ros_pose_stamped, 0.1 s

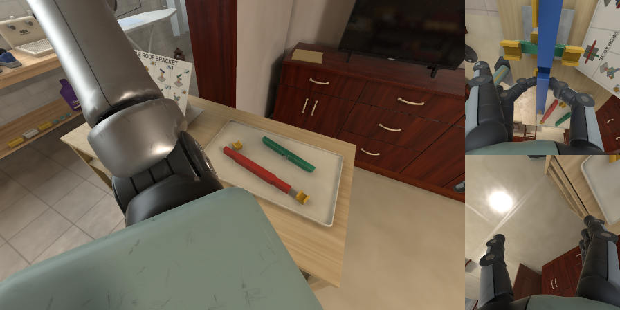R 590 -12 294, 0 0 -100, 0 100 0, 126, tips 0 -75 145, 23 74 147, 0 74 147, -23 74 147. L -1 799 241, 2 -15 -99, 80 60 -7, 13, tips 0 17 143, 23 -89 140, 0 -14 145, -23 -78 145. Base. Head 65 48. Camera 86 75 599, 28 60 -75, 91 -42 0
right_pose: {position: {x: 0.5901, y: -0.0116, z: 0.2941}, orientation: {x: 0.000, y: -1.000, z: 0.001, w: 0.001}}
right_gripper: {position: 0.1261}
right_thumb: {thumb_x: 0.0000, thumb_y: -0.0753, thumb_z: 0.1451}
right_index: {index_x: 0.0230, index_y: 0.0736, index_z: 0.1467}
right_middle: {middle_x: 0.0000, middle_y: 0.0736, middle_z: 0.1467}
right_ring: {ring_x: -0.0230, ring_y: 0.0736, ring_z: 0.1467}
left_pose: {position: {x: -0.0008, y: 0.7990, z: 0.2409}, orientation: {x: 0.444, y: 0.893, z: -0.061, w: 0.044}}
left_gripper: {position: 0.0131}
left_thumb: {thumb_x: 0.0000, thumb_y: 0.0171, thumb_z: 0.1434}
left_index: {index_x: 0.0230, index_y: -0.0889, index_z: 0.1401}
left_middle: {middle_x: 0.0000, middle_y: -0.0137, middle_z: 0.1449}
left_ring: {ring_x: -0.0230, ring_y: -0.0777, ring_z: 0.1446}
base: {forward: 0.0000, left: 0.0000, turn_left: 0.000}
head: {pan: 1.132, tilt: 0.838}

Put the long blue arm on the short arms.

right_pose: {position: {x: 0.5901, y: -0.0118, z: 0.2941}, orientation: {x: 0.000, y: -1.000, z: 0.001, w: 0.001}}
left_pose: {position: {x: -0.0079, y: 0.8030, z: 0.2353}, orientation: {x: 0.444, y: 0.893, z: -0.061, w: 0.042}}
left_gripper: {position: 0.0000}
left_thumb: {thumb_x: 0.0000, thumb_y: -0.0094, thumb_z: 0.1297}
left_index: {index_x: 0.0230, index_y: -0.0896, index_z: 0.1393}
left_middle: {middle_x: 0.0000, middle_y: 0.0226, middle_z: 0.1222}
left_ring: {ring_x: -0.0230, ring_y: -0.0778, ring_z: 0.1445}
base: {forward: -0.0001, left: 0.0001, turn_left: 0.000}
